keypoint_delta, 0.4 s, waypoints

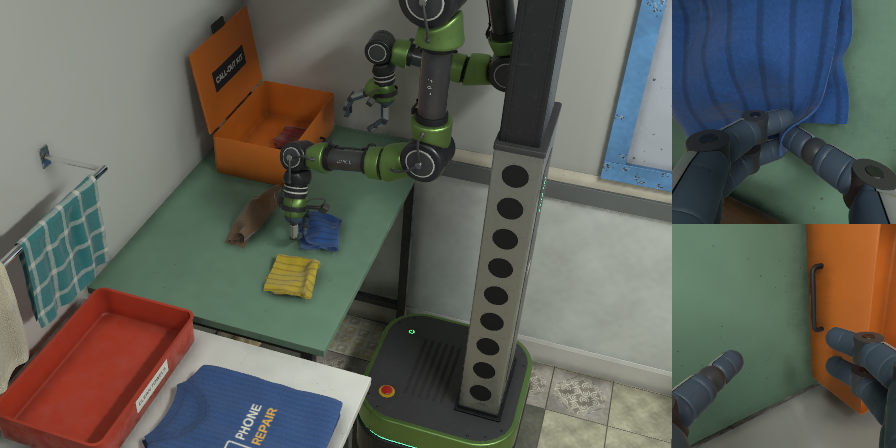R 80 1241 2130, -47 87 17, -81 -50 30, 60, tips 0 -39 145, 12 38 147, -12 38 147. L -83 1373 1772, 6 96 28, -24 29 -93, 0, tips 0 6 143, 12 -2 146, -12 -5 143. Base. Camera 1401, 1 60 80, 100 -1 0

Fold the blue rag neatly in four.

R522507507498498502505504499t500500500i500500500m500500500 L512468500491496516489494516t500486492i500515492m500507497
